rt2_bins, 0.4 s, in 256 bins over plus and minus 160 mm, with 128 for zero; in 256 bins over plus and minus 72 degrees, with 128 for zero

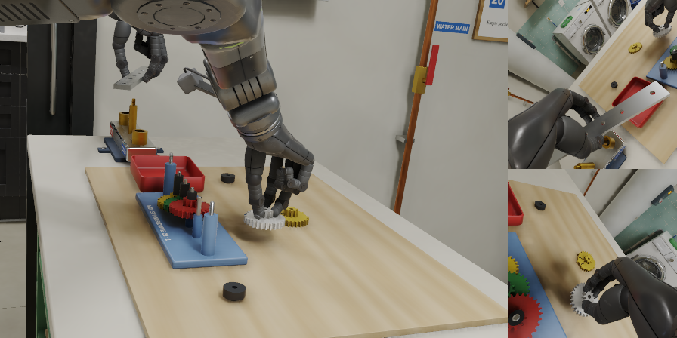R 539 -62 60, 0 0 -100, 87 49 0, 9, tips 15 33 124, 24 57 125, 6 57 125, -10 40 60, -21 40 55. L 424 322 182, 0 0 -100, -94 35 0, 23, tips 15 -27 124, 24 -64 125, 6 -65 125, -10 -43 56, -22 -42 51. Base. Camera 194 -827 355, 37 89 -28, 93 -36 10

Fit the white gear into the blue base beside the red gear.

0 98 127 172 128 128 129 255 128 128 128 128 128 128 128 128 128 128 129 126 128 129 126 128 128 128 128 128 128 235 128 128 128 128 128 128 128 128 128 128 128 128 128 128 128 128 128 128
